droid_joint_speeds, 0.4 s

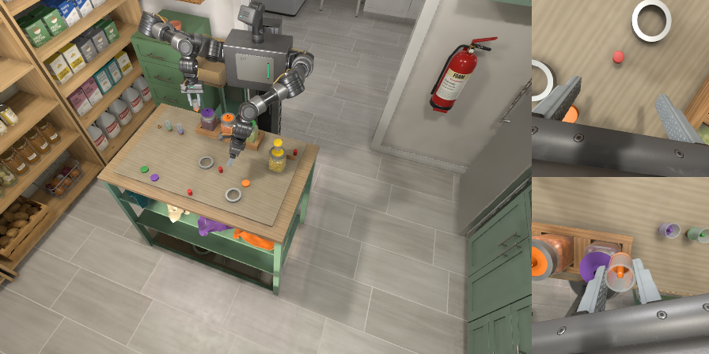R joints 141 38 -116 130 -69 26 -14, 427 -248 228, 14 2 -99, 23 -97 1, 33. L joints 111 3 -122 65 -45 36 -92, 657 7 133, 7 -36 -93, -98 -21 1, 98. Torso joints 685. Base. Camera 1609 432 1341, -58 -15 -80, -24 97 -1

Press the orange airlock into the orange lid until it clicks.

[-0.01, -0.57, 0.29, -0.19, 0.17, 0.17, 0.48, 0.78, -0.33, -0.02, 0.00, -0.67, 0.16, -0.10, 0.22, 0.11, 0.001, 0.000, 0.000, 0.000]
